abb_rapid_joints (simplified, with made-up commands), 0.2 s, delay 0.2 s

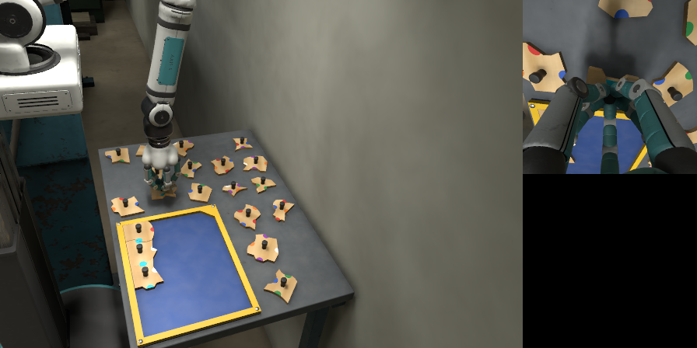R joints -8 63 130 -1 -13 52, 336 42 904, 0 0 -100, 74 -68 0, 10, tips 0 -13 145, 12 -4 146, 8 10 146, -8 11 145, -13 -4 146. Torso joints 966. Base. Camera 219 -977 1751, 31 73 -62, 94 -32 9
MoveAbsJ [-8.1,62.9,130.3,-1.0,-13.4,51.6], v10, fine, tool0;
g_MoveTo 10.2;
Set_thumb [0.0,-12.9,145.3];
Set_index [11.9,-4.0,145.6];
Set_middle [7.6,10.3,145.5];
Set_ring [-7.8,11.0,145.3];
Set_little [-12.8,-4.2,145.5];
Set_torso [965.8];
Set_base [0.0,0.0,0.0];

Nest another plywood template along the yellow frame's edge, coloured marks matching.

MoveAbsJ [10.0,58.9,133.8,1.0,-12.7,29.6], v400, fine, tool0;
g_MoveTo 0.0;
Set_thumb [0.0,0.1,137.3];
Set_index [-6.8,2.9,132.8];
Set_middle [-3.9,-4.9,133.2];
Set_ring [4.0,-4.9,132.6];
Set_little [5.4,1.5,133.2];
